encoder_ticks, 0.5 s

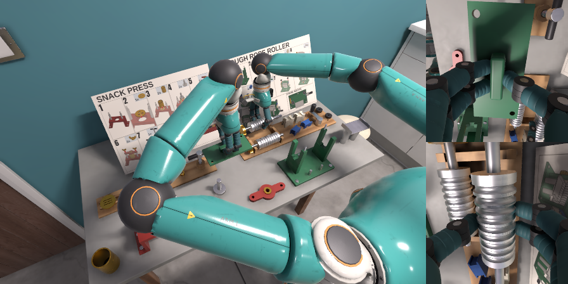R joints 129 22 -95 46 118 -90 48, 584 34 82, -15 0 -99, 99 1 -15, 32, tips 0 -25 145, 12 24 146, -12 23 146. L joints 124 87 -69 114 -67 99 58, 446 250 205, 2 -2 -100, 100 0 2, 8, tips 0 13 145, 12 -12 147, -12 -12 147. Torso joints 371. Base. Camera 54 446 726, 61 -24 -75, -41 -91 -5
3517,2302,972,2573,3390,1022,2598,32,0,-25,145,12,24,146,-12,23,146,3453,3033,1260,3343,1281,3176,2711,8,0,13,145,12,-12,147,-12,-12,147,371,0,0,2048

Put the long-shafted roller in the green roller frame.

3655,2451,974,2835,3408,1045,2733,17,0,8,129,12,-2,136,-12,-3,136,3456,3033,1261,3343,1282,3178,2712,0,0,-11,131,12,8,137,-12,9,136,371,0,0,2048
